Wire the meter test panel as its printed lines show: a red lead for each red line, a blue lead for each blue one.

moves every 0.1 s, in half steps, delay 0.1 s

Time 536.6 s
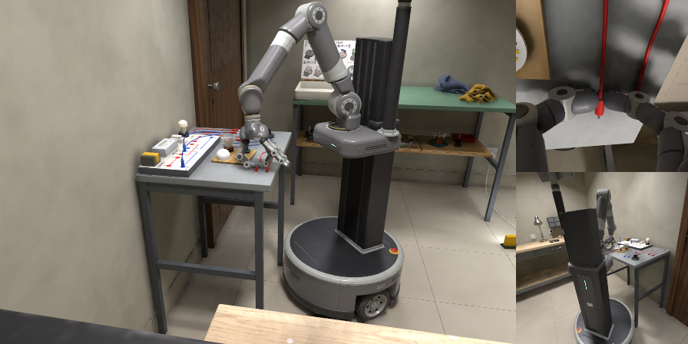C523 R498649604509597477598487483004t500484658i530615665m500511660r470616664e552515662

Ri500493504r500496503
Ri500495503r500497502
Rr500499500
R499496499t500504497i500497502m500493496r500499500
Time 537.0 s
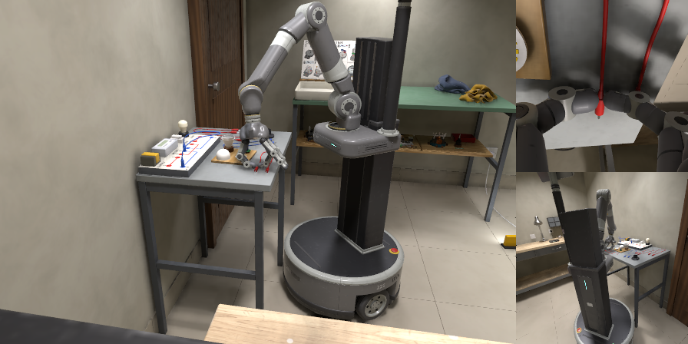C523 R498649604509597477598487483004t500484658i530606670m500511660r470610669e552515662

R497486494500504500500t500505497i500494503m500492496r500496502
R491470481502514496500i500494503r500492505
R482454467503528489500i500494503r500492505
R469452453508542482500t500506497i500495502m500490495r500493504
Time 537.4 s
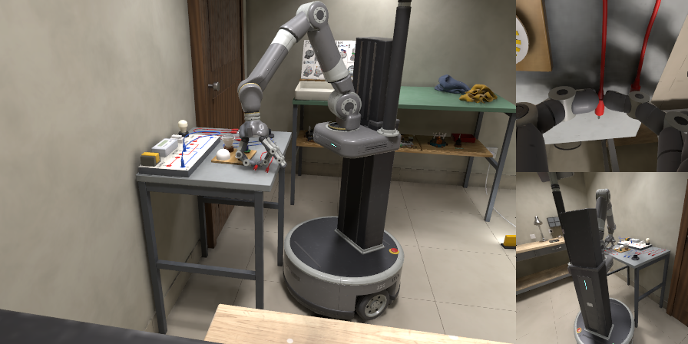C523 R497644601509597477596485475004t500484658i530600674m500511660r470604672e553515660

R453460445511558476500t500507496i500496502m500489494
R439476445511566473500t500508496m500487493r500497501
R429492451513570473500t500509495m500486492r500497501
R420500463516572474500t500510494m500484491r500497501
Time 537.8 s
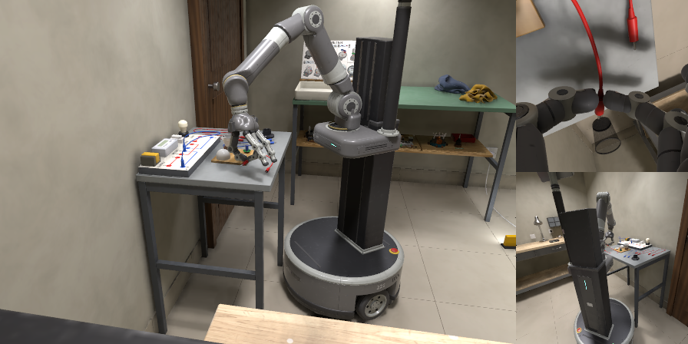C523 R487637591516596479576474440004t500484658i530596676m500511660r470599675e545519655

R412502474516572474500t500511493i500499500m500483489r500497501
R407500486518568475500
R404500500519564476500
R408502508518560478500
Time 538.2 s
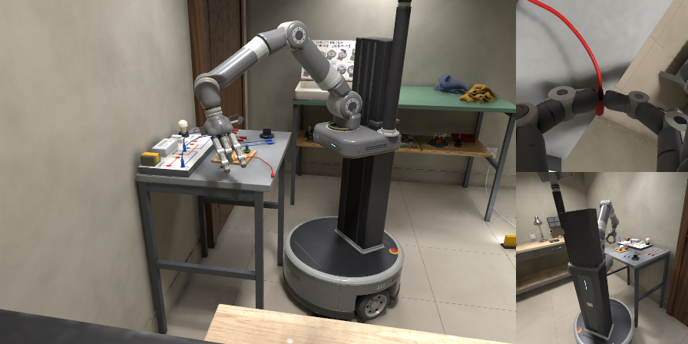C523 R468636585525595481527474407004t500484659i530594676m500511661r470595676e530533645

R416506513516550482500
R432510515513538488500
R457514510507524493500
R479514507503512497500
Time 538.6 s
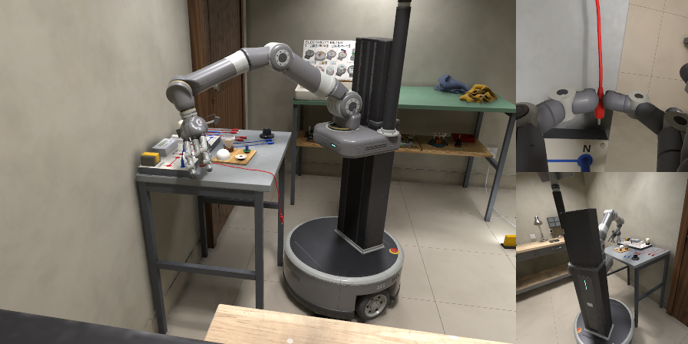C523 R450638588532593482485486402004t500484659i530595676m500511661r470595676e516551639

R490508504m500483490
Rt500508495i500499501m500488493r500499501
Rt500506496m500491495
Rr500499500
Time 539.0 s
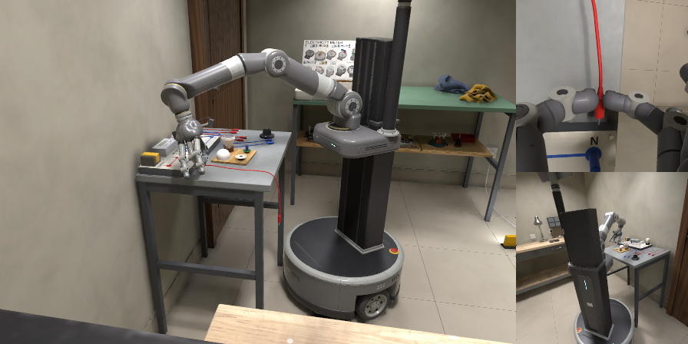C523 R447640589532593481480487403004t500484659i530594676m500511661r470595676e514555639

hold
hold
hold
hold
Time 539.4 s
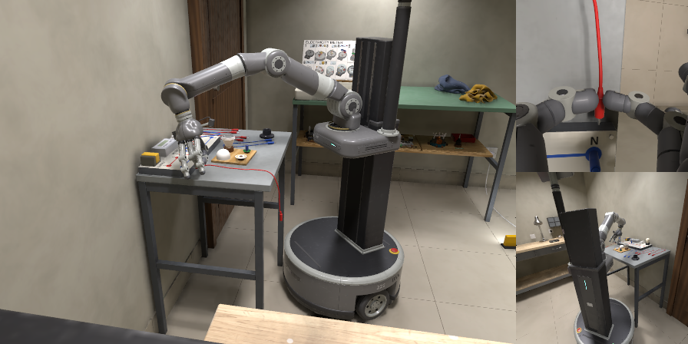C523 R447640589532593481480487403004t500484659i530594677m500511661r470593676e514555639

hold
hold
hold
hold
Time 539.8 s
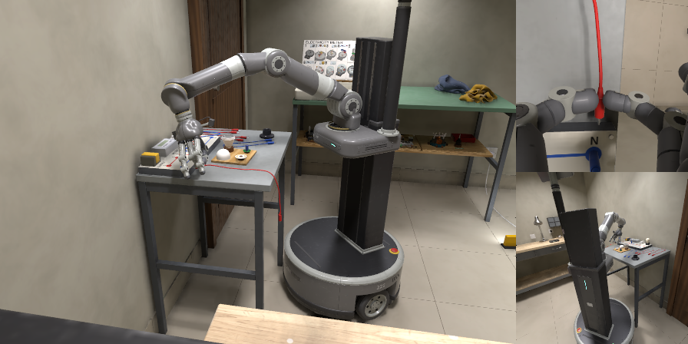C523 R447640589532593481480487403004t500484659i530594677m500511661r470594676e514555639

hold
hold
hold
hold
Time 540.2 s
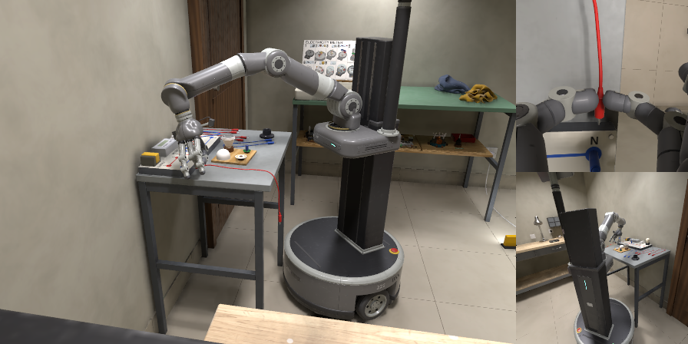C523 R447640589532593481480487403004t500484659i530594677m500511661r470594676e514555639

hold
hold
hold
hold
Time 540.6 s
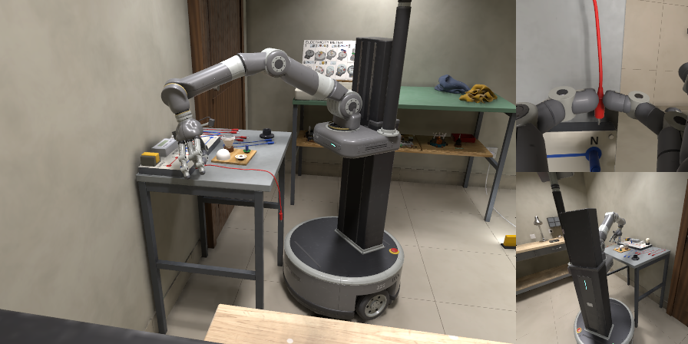C523 R447640589532593481480487403004t500484659i530594677m500511661r470594676e514555639

hold
hold
hold
hold
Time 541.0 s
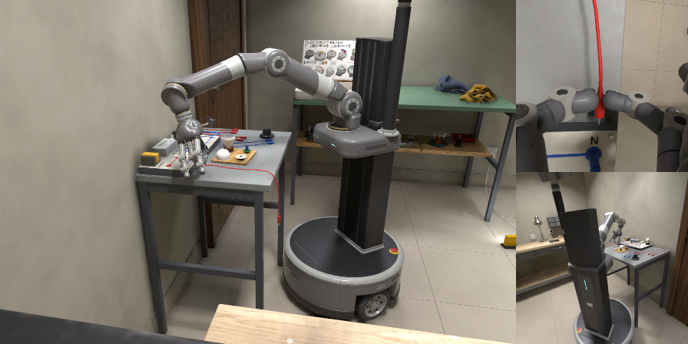C523 R447640589532593481480487403004t500484659i530594677m500511661r470594676e514555639

hold
hold
hold
hold
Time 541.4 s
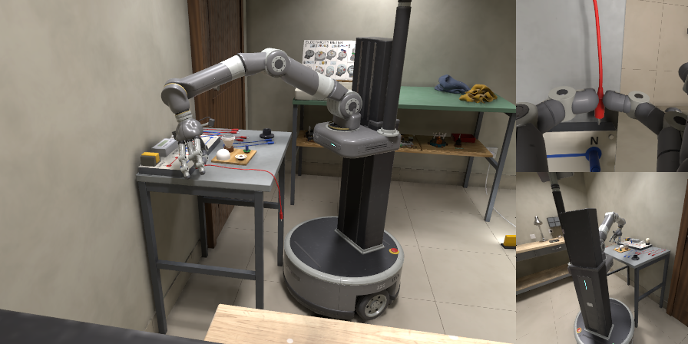C523 R447640589532593481480487403004t500484659i530594677m500511661r470594676e514555639

hold
hold
hold
hold
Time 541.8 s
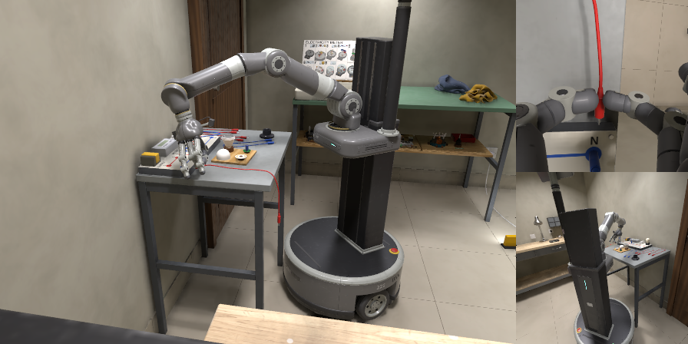C523 R447640589532593481480487403004t500484659i530594677m500511661r470594676e514555639

hold
hold
R499490501501500501500
R496480504503500506500
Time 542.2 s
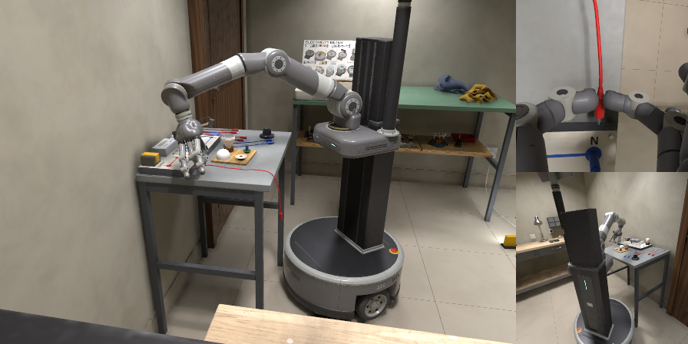C523 R447640589532593481480487403004t500484659i530594677m500511661r470594676e514555639

R491464508505502517500t500506497i500501499m500492496r500501500
R484454515511502529500
R478454521516502543500
R470468526518504554500t500507496m500490494
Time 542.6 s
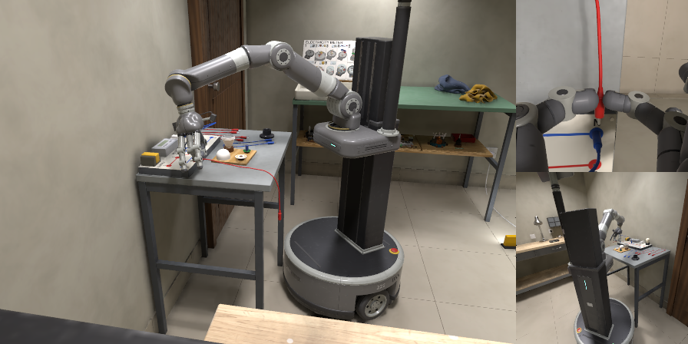C523 R445633591520597485481489402004t500484659i530594676m500511661r470595676e520546639

R470492529518504557500m500489494
R470514529518504557500t500509495m500487492
R473532523516504549500m500486492e560468470
R480540516512502538500t500510494m500485491
